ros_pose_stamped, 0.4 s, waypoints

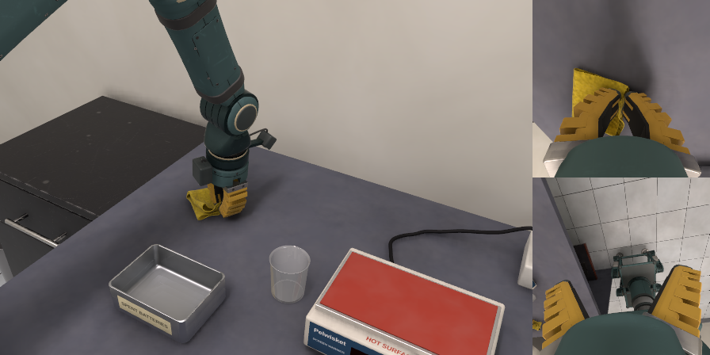R 529 76 262, 0 0 -100, 0 -100 0, 87. L 128 678 17, -11 6 -99, 87 -47 -13, 5. Camera 530 104 537, -41 73 -56, 87 50 2
right_pose: {position: {x: 0.5295, y: 0.0757, z: 0.2623}, orientation: {x: -1.000, y: 0.000, z: 0.000, w: 0.000}}
right_gripper: {position: 0.0870}
left_pose: {position: {x: 0.1281, y: 0.6777, z: 0.0168}, orientation: {x: -0.858, y: -0.510, z: 0.031, w: 0.055}}
left_gripper: {position: 0.0048}

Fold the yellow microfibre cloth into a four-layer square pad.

right_pose: {position: {x: 0.5291, y: 0.0759, z: 0.2624}, orientation: {x: -1.000, y: 0.000, z: 0.000, w: 0.000}}
left_pose: {position: {x: 0.1263, y: 0.6781, z: 0.0264}, orientation: {x: -0.858, y: -0.510, z: 0.031, w: 0.055}}
left_gripper: {position: 0.0045}
